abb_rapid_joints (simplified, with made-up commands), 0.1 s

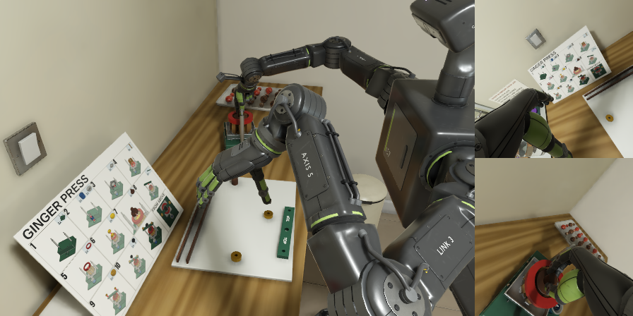R joints 106 66 -113 87 60 -84 98, 511 -521 154, 2 1 -100, 28 -96 0, 15, tips 16 31 124, 24 61 125, 6 61 125, -10 43 56, -22 42 51. L joints 90 51 -59 121 71 -102 62, 449 195 307, 0 0 -100, -100 0 0, 96, tips 15 12 123, 21 -106 124, 4 -106 125, -13 -107 122, -28 -104 102. Torso joints 441. Base. Camera 385 726 736, 9 -84 -54, -99 -11 -1
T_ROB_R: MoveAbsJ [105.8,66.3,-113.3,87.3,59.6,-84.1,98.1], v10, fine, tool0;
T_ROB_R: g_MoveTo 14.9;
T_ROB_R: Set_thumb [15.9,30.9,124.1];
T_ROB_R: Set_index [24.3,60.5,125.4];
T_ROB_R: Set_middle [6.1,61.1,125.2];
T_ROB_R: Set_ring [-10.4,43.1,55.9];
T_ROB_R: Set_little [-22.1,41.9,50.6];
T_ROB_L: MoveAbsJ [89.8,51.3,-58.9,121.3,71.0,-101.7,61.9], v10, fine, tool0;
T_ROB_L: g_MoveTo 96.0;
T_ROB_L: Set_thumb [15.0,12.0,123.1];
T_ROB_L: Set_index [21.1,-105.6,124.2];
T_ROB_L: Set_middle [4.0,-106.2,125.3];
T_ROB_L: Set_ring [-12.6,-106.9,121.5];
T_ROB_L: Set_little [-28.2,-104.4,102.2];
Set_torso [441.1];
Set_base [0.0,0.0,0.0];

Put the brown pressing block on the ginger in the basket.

T_ROB_R: MoveAbsJ [105.8,66.3,-113.2,87.2,59.7,-84.1,98.0], v10, fine, tool0;
T_ROB_R: g_MoveTo 16.2;
T_ROB_R: Set_thumb [15.9,28.9,124.1];
T_ROB_R: Set_index [24.3,62.5,125.4];
T_ROB_R: Set_middle [6.1,63.1,125.2];
T_ROB_R: Set_ring [-10.8,42.6,55.7];
T_ROB_R: Set_little [-21.6,41.9,50.5];
